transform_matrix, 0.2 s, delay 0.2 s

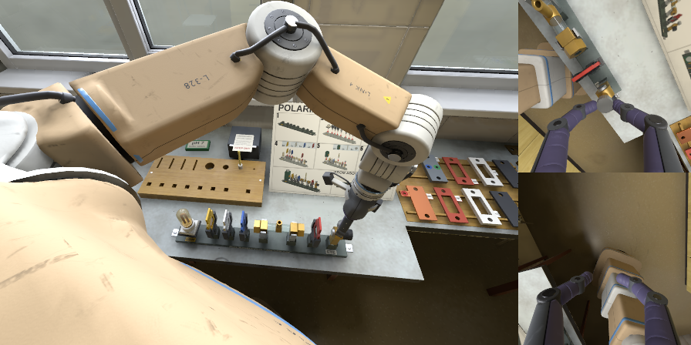R 277 -330 212, -1 0 -100, -95 -32 1, 35, tips 0 -26 146, 0 25 147. L 399 58 147, -1 0 -100, 100 10 -1, 20, tips 0 19 145, 0 -17 146. Base. Head 41 50. Camera 75 48 651, 48 42 -77, 66 -75 0
right matrix: 0.320 -0.947 -0.009 0.277 -0.947 -0.320 0.000 -0.330 -0.003 0.009 -1.000 0.212; gripper: 0.035; thumb: 0.000 -0.026 0.146; index: 0.000 0.025 0.147
left matrix: -0.096 0.995 -0.012 0.399 0.995 0.096 0.001 0.058 0.002 -0.012 -1.000 0.147; gripper: 0.020; thumb: 0.000 0.019 0.145; index: 0.000 -0.017 0.146
base: 0.000 0.000 0.000
head: 0.720 0.879

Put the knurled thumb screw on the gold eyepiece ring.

right matrix: 0.320 -0.947 -0.009 0.277 -0.947 -0.320 -0.002 -0.330 -0.001 0.010 -1.000 0.212; index: 0.000 0.026 0.147
left matrix: -0.095 0.995 -0.011 0.399 0.995 0.095 0.000 0.059 0.001 -0.011 -1.000 0.141; gripper: 0.005; thumb: 0.000 0.012 0.143; index: 0.000 -0.008 0.143
